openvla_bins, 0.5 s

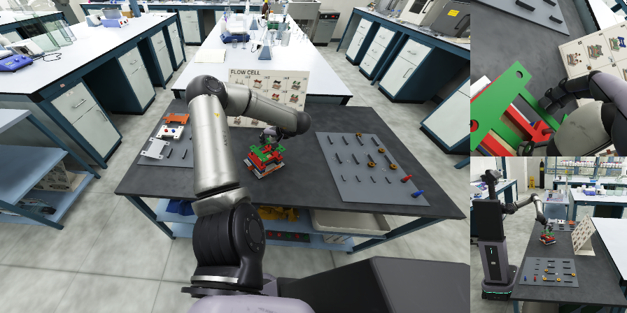R 135 -44 678, 1 66 75, -52 -64 56, 41, tips 12 11 105, 20 63 105, 6 65 105, -8 36 48. Base. Head -86 49. Camera 603, 0 -66 -75

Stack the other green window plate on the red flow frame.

126 131 135 128 129 132 83 128 128 128 128 128 128 128 128 128 128 128 128 128 128 128 128 128
